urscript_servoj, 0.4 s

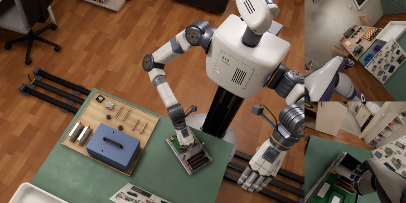R joints 16 34 -56 115 40 -55 -10, 355 -19 70, -1 5 -100, 38 93 4, 2, tips 14 38 123, 23 55 126, 6 55 124, -10 43 56, -22 41 51. L joints 109 54 -66 104 82 -102 47, 522 260 602, 0 0 -100, -100 0 0, 96, tips 15 12 123, 21 -106 124, 4 -106 125, -13 -107 122, -28 -104 102. Torso joints 782. Base. Camera 954 171 1487, -42 -30 -86, -62 79 3
servoj([0.2817, 0.5986, -0.9851, 2.0051, 0.7003, -0.9589, -0.1727]) # right
rq_move(250) # right
set_thumb([0.014, 0.038, 0.123]) # right
set_index([0.023, 0.055, 0.126]) # right
set_middle([0.006, 0.055, 0.124]) # right
set_ring([-0.010, 0.043, 0.056]) # right
set_little([-0.022, 0.041, 0.051]) # right
servoj([1.9019, 0.9402, -1.1474, 1.8070, 1.4280, -1.7734, 0.8136]) # left
rq_move(0) # left
set_thumb([0.015, 0.012, 0.123]) # left
set_index([0.021, -0.106, 0.124]) # left
set_middle([0.004, -0.106, 0.125]) # left
set_ring([-0.013, -0.107, 0.122]) # left
set_little([-0.028, -0.104, 0.102]) # left
set_torso([0.782])
set_base([0.000, 0.000, 0.0000])

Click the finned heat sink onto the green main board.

servoj([0.1856, 0.8448, -0.8423, 2.1135, 0.7523, -0.8702, -0.0850]) # right
rq_move(137) # right
set_thumb([0.015, 0.016, 0.125]) # right
set_index([0.024, 0.077, 0.126]) # right
set_middle([0.006, 0.076, 0.126]) # right
set_ring([-0.010, 0.041, 0.064]) # right
set_little([-0.022, 0.039, 0.055]) # right
servoj([1.9012, 0.9413, -1.1473, 1.8065, 1.4279, -1.7725, 0.8123]) # left
set_base([0.000, 0.000, 0.0001])
